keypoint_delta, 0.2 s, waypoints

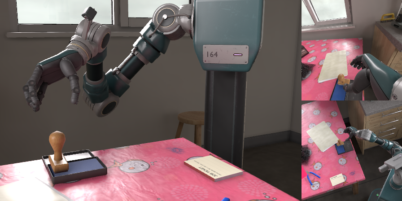R -204 144 712, 20 73 -65, -96 0 -29, 64, tips 15 7 124, 21 86 126, 4 87 125, -12 87 122, -28 88 109. Camera 289, 0 20 98, 100 0 0

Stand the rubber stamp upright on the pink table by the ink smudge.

R504517487495499498504499500t500503500i500499500m500499500r500495500l500495500
